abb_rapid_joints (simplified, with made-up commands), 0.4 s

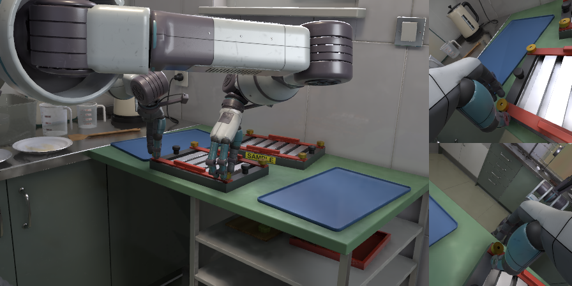R joints 115 34 -105 102 113 -98 -129, 570 -124 62, 0 0 -100, -96 -27 0, 36, tips 21 30 153, 29 86 155, 6 86 155. L joints 103 43 -98 133 49 -115 144, 542 155 62, 1 0 -100, -56 -83 0, 35, tips 22 -30 153, 30 -85 155, 6 -86 155. Torso joints 435. Base. Camera -315 -945 477, 69 67 -27, 71 -71 2
T_ROB_R: MoveAbsJ [114.7,34.3,-105.1,101.5,113.2,-97.7,-129.4], v10, fine, tool0;
T_ROB_R: g_MoveTo 35.5;
T_ROB_R: Set_thumb [21.4,30.1,153.0];
T_ROB_R: Set_index [29.4,86.0,154.7];
T_ROB_R: Set_middle [6.0,85.9,154.6];
T_ROB_L: MoveAbsJ [103.2,42.8,-98.1,132.5,48.7,-114.9,143.5], v10, fine, tool0;
T_ROB_L: g_MoveTo 34.6;
T_ROB_L: Set_thumb [21.7,-30.4,152.8];
T_ROB_L: Set_index [30.0,-85.3,154.8];
T_ROB_L: Set_middle [5.7,-85.5,154.7];
Set_torso [435.3];
Set_base [0.0,0.0,0.0];

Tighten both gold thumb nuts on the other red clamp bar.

T_ROB_R: MoveAbsJ [114.6,34.3,-105.2,101.4,113.1,-97.6,-129.4], v10, fine, tool0;
T_ROB_R: Set_thumb [21.1,30.1,153.8];
T_ROB_R: Set_middle [6.0,86.0,154.5];
T_ROB_L: MoveAbsJ [103.2,42.7,-98.1,132.3,48.7,-115.0,143.4], v10, fine, tool0;
T_ROB_L: g_MoveTo 35.0;
T_ROB_L: Set_thumb [21.8,-29.4,153.4];
